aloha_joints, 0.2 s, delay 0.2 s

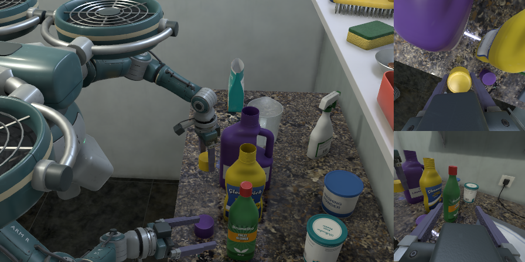R joints 51 13 -114 85 -47 -50 117, 384 91 191, 75 61 -25, 63 -78 1, 80. L joints 50 68 -70 82 75 -69 53, 329 395 160, 4 4 -100, 61 -79 0, 52. Torso joints 879. Camera 538 -599 1007, -19 79 -58, 97 24 0
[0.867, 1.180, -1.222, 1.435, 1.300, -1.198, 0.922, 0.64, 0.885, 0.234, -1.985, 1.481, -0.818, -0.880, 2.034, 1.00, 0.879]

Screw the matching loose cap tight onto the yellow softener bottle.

[1.158, 1.091, -1.112, 1.445, 1.326, -1.604, 1.052, 0.55, 0.884, 0.233, -1.985, 1.478, -0.818, -0.880, 2.035, 1.00, 0.880]
